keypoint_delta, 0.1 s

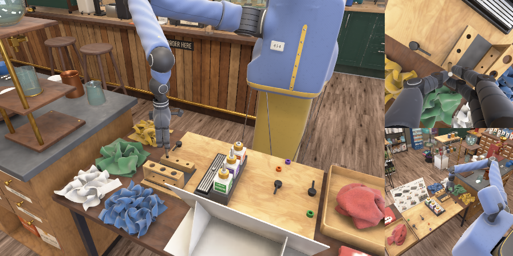R -127 679 897, -1 100 -1, 4 -1 -100, 0, tips 0 -10 176, 15 15 178, -15 4 175. Base. Camera 803, -1 56 83, 100 1 0

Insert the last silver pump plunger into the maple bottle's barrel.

R504444499499499501499499501t500508497i500489496m500499499 B500500500
